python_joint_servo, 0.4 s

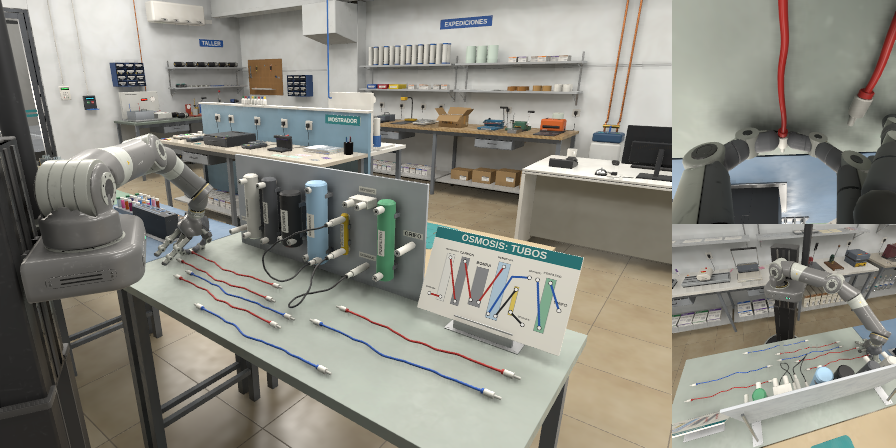R joints -74 84 -15 42 -124 -57 37, 282 757 5, -18 27 -94, -90 -44 5, 8, tips 0 -18 157, 30 123 158, 0 13 160, -30 123 158. Torso joints 927. Base. Camera 232 -1011 670, 33 89 -31, 94 -35 -1
arm.servo_j([-1.289, 1.465, -0.269, 0.731, -2.156, -0.998, 0.647])
arm.gripper.move(0.008)
arm.move_thumb(0.000, -0.018, 0.157)
arm.move_index(0.030, 0.123, 0.158)
arm.move_middle(0.000, 0.013, 0.160)
arm.move_ring(-0.030, 0.123, 0.158)
torso.move(0.927)
base.move(0.000, 0.000, 0.000)

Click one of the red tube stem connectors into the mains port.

arm.servo_j([-1.288, 1.471, -0.268, 0.725, -2.156, -1.002, 0.650])
arm.gripper.move(0.000)
arm.move_thumb(0.000, -0.005, 0.150)
arm.move_index(0.030, 0.114, 0.165)
arm.move_middle(0.000, -0.008, 0.147)
arm.move_ring(-0.030, 0.110, 0.168)
